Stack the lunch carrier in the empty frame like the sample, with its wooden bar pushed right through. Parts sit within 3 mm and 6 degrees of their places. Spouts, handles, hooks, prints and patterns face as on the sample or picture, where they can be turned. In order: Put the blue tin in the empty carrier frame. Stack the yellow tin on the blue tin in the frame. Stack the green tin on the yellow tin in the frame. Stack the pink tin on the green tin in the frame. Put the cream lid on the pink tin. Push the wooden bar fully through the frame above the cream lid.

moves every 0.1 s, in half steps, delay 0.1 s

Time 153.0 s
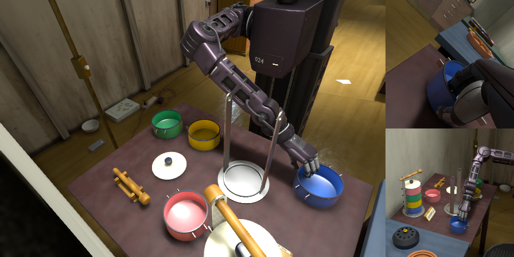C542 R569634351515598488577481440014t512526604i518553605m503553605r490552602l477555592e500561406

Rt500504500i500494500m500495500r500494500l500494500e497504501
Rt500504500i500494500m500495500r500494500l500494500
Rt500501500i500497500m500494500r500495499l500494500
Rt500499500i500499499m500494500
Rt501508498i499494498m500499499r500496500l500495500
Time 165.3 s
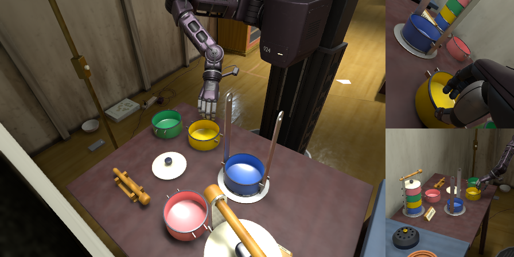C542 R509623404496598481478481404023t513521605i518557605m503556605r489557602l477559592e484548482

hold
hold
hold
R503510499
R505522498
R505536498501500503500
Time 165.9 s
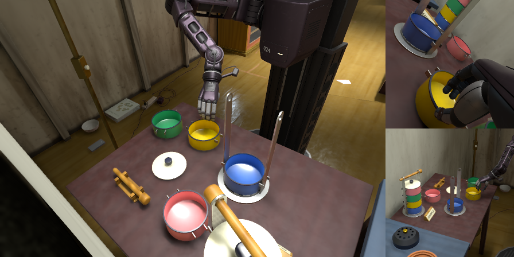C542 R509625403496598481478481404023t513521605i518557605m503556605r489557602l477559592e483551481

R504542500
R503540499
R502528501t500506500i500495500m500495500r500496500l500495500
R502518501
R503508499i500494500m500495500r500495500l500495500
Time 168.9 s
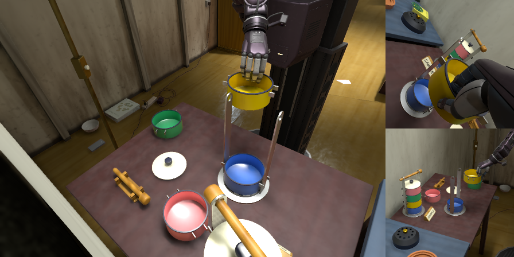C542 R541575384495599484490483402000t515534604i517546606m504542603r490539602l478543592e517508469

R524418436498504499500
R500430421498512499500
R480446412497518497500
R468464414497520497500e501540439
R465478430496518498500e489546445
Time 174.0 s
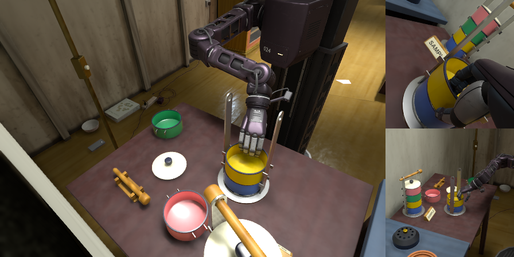C542 R537619359495599486473485405023t512522605i518557606m504556605r489557602l477558591e503574442

R507442505
R514446517
R528464536500502500500e490468507
R519482550499506502500e487458514
R496494553499514502500e485444520
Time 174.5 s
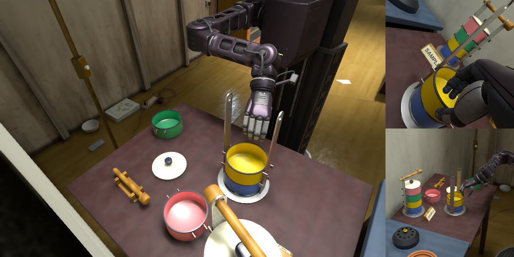C542 R540608365495599485471484406023t512522605i518557606m504556606r489557602l477558591e501566443

R462504551498522504500e481438529
R431510548498530505500e480434535
R410514550498536505500e483432538
R402516553498538504500e482448540
R402518557498540504500e482462540
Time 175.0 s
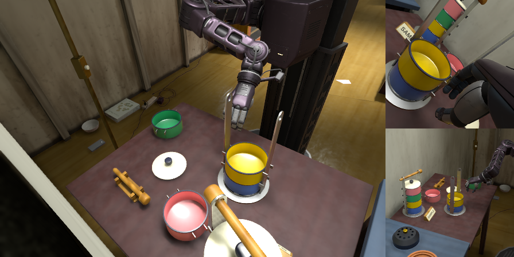C542 R523611378487598485449481416023t512522605i518557606m504556606r489557602l477558591e496551452

R405520561498540504500e480476541
R411522563499538502500e476490544
R414526565500538500500e476494544
R413528569499540497500e484482541
R415528569499540497500e491474535
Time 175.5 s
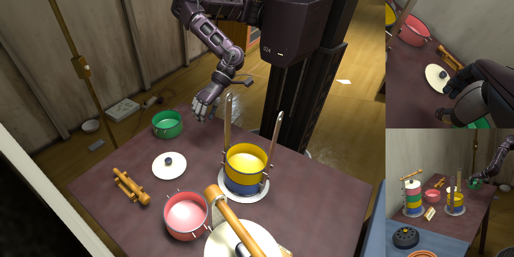C542 R499617394483598489424479439023t512522605i518557606m504556606r489557602l477558591e491547463

R420526567499538497500e484492541
R424524563501534498500e479510543
R438520551501528498500e481514538
R456514535500520500500e489508526
R476506520500512500500
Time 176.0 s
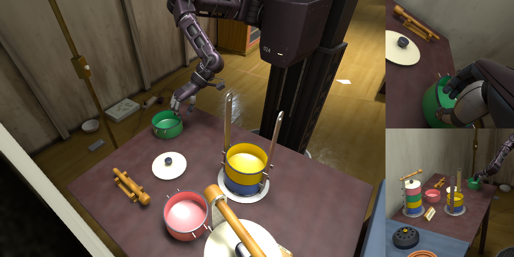C542 R482623408483598492410481461023t512522605i518557606m504556606r489557602l477558591e487547472

R492502508
R499500502
hold
hold
R504510500
R505522498
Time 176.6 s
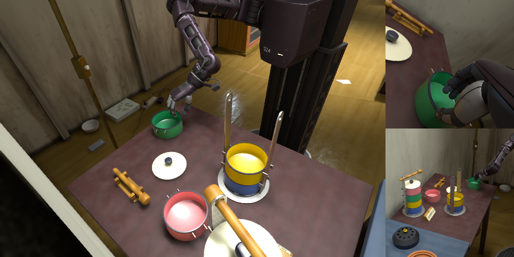C542 R480623409482598493409481463023t512522605i518557606m504556606r489557602l477558591e486548473

R505534498
R503542499
R503538499
R503528499t500506500i500494500m500495500r500495500l500495500
R503516499e501508492
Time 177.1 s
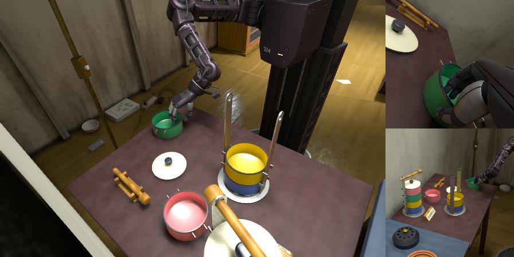C542 R481632409482598493409481463022t512522605i518557606m504556606r489557602l477558591e486555471

R503508499t500505500i500494500m500494500r500495500l500495500
Rt500505500i500494500m500494500r500495500l500495500
R502500501t500505500i500494500m500494500r500495500l500495500
Rt500505500i500493500m500494500r500495500l500495500
Rt500501500m500494500r500495500l500495500
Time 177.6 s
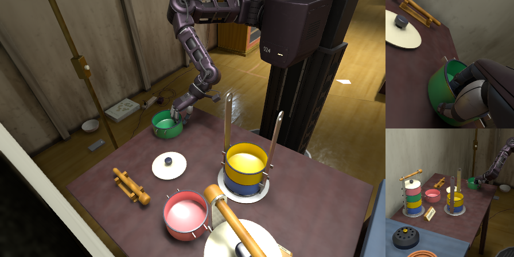C542 R481634409482598493409481463005t513530605i518548606m504547606r489548602l476550591e486555470

Rt501512495i499492496m500497498r500493500l500493500
Rt503524488i499487493m500496496l501496500
Rt505533481i498484490m500495495
Rt503530484i498482491l501498499
Ri496480491r501494497
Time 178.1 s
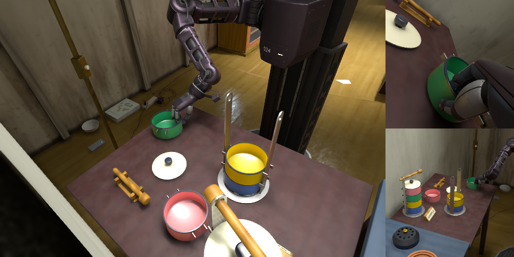C542 R480634409482598493409481463000t515534603i520546605m504542603r489542603l477545592e486555470

R503490499t501527485i497480490m500496498
R503476497i498478489
R508452492499496502500
R517428486499488502500e509448509
R528412475499480502500e513438510
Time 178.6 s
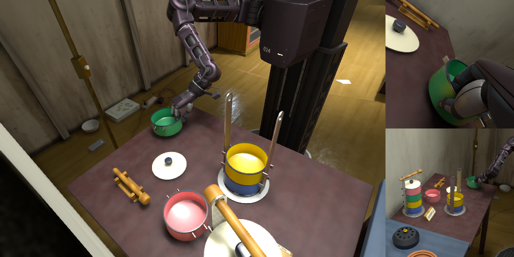C542 R481628408482598492410481461000t515535603i516547606m503541603r489540602l477543591e486549472

R537404466501474503500e518432508
R542404460502470501500e520438509
R545404457500468500500t500526485r501497499l499500500e525438509
R547404457499466502500e525442509
R547406457499466502500e525446509
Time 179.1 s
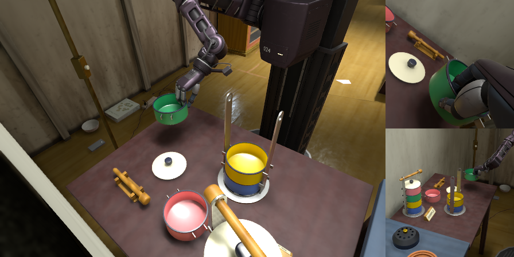C542 R490604399484598488422480441000t514535603i516547606m503541603r489540602l477543591e492534474

R546406455499466502500e525450507
R546406455499466502500t499526485l500499500e528454506
R546404455499464502500e526458505
R545406457499464502500e525464502
R545406457499466502500
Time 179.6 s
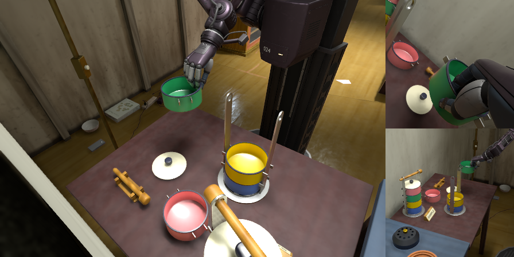C542 R502581388486598484443479420000t514535603i516547606m503541603r489540602l476543591e498522475

R545408457499466502500
R549410454500466500500t498526486l500499500
R556416448500464500500
R565432441500462500500
R577456436500462500500e526506441
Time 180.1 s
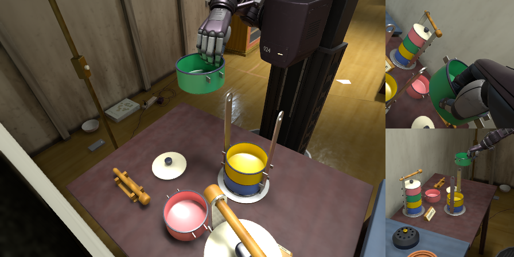C542 R514559376492598481470479407000t514535603i516547606m503541603r489540602l476543592e504519469

R579480434503466499500e528512436
R576500437502470496500e527518435
R562510449502478496500
R544512465501486498500t497526486m501497499l500498499
R528508482500492500500
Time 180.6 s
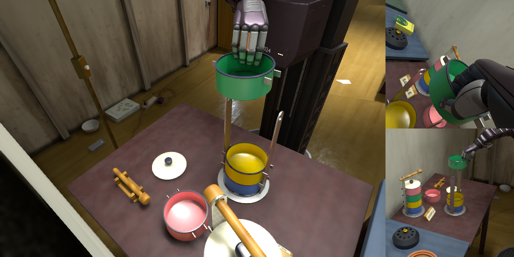C542 R532556362499598481493481402000t514535603i516547606m503541603r489540602l476543592e510523455

hold
hold
hold
hold
hold
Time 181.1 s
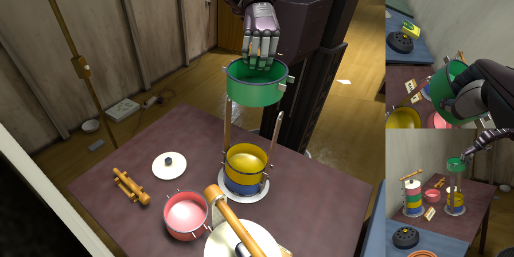C542 R534557360499598481496481402000t513535603i516547606m504542604r489540602l476542591e510523454

R504512502499498502500
R504526502498494504500
R504536502
R501538503501496503500t496526486i499478489
R504544502
R502552501
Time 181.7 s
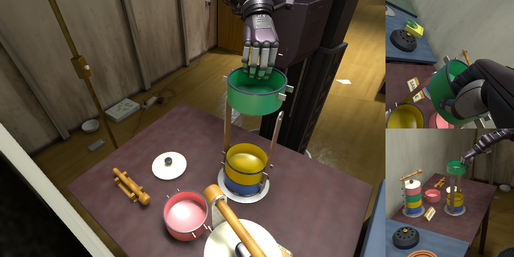C542 R534565361498598481499481402000t513534604i518546606m504541603r489540602l476542591e508526454

R502562501t496527485i498480490m500498499e493514495
R502572501e492518492
R504588500e490526487
R503600499e488538482
R502610501e487548479
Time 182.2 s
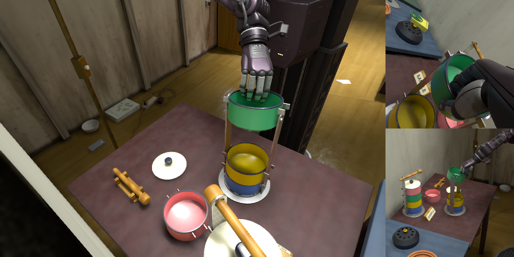C542 R534582360498598481499481402000t512533604i517546606m504542603r489540602l477541591e506531451

R503622503t505529483i499481491m500495497l501500500e485562476
R500502496502500501500
R495504487501500498500
R497504488
hold
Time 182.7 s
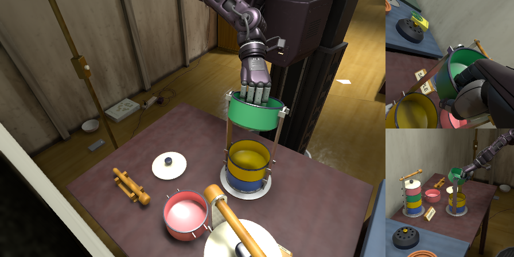C542 R534585361497597477500477403000t514534603i517546606m503541603r489540602l478542591e505533451

hold
hold
R500504500
R500502500
R501500498
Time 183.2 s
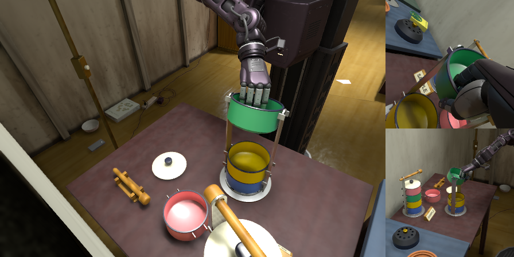C542 R534585360497597477500477403000t514535603i517547606m503542603r489540602l478542591e505533451

Rt501521490i499486494m501497499r501498499
R500498500505500498500t500506498i500496499m500499500r500499500
R500494500511500494500t500499500i500501500m500501500r500501500l500501500
R502490501516500489500t500497500i501504500m499503500r500504500l500504500
R504486502516500488500t500496500i500506500m499506500r500506500l499506500
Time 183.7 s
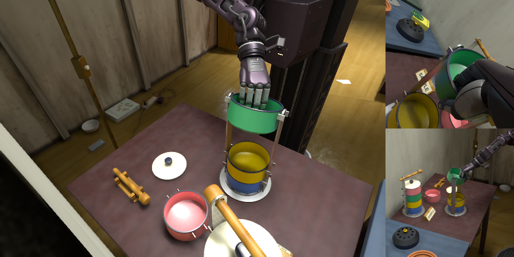C542 R534584360500598482499482402000t514532604i517548606m503542603r489540602l478542591e506533451

R504486502516500488500t499490500i500510500m500512501r499515501l499511501
R504488502516500488500t498489500i500507500m501511502r500511500l498512501
R504490502519500487500t498491499m501508501l500507501
R504490502516500488500t499498500r501505500l500506500
R503492503513500490500t500502500
